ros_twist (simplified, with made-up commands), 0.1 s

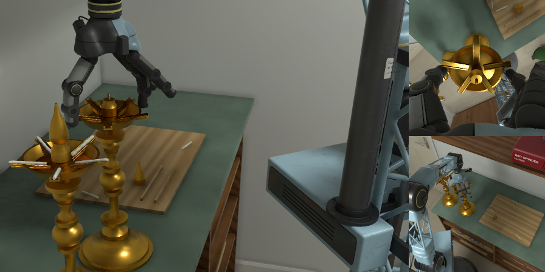R 290 528 341, 0 0 -100, 26 -97 0, 134, tips 0 -80 176, 30 122 159, 0 78 178, -30 125 157. Base. Camera -689 796 756, 81 -39 -43, -42 -91 3

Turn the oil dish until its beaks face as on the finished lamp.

twist: {linear: {x: 0.001, y: 0.002, z: 0.029}, angular: {x: 0.00, y: 0.00, z: 0.00}}
gripper: {position: 0.134}
thumb: {thumb_x: 0.000, thumb_y: 0.000, thumb_z: 0.000}
index: {index_x: 0.000, index_y: 0.000, index_z: 0.000}
middle: {middle_x: 0.000, middle_y: 0.000, middle_z: 0.000}
ring: {ring_x: 0.000, ring_y: 0.000, ring_z: 0.000}
cmd_vel: {linear: {x: 0.000, y: 0.000}, angular: {z: 0.00}}
